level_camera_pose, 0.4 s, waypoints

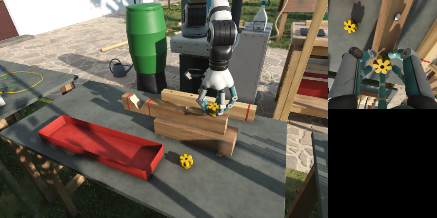R 158 410 605, 0 100 0, 90 0 43, 57, tips 0 -37 147, 35 -11 147, 20 28 147, -22 30 147, -35 -11 147. Base. Camera 584, -3 56 83, 100 6 0
R539602401500600500590500543057t500500500i500500500m500500500r500500500l500500500 B500500500

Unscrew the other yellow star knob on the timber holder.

R539602401500600501591500459057r501500500
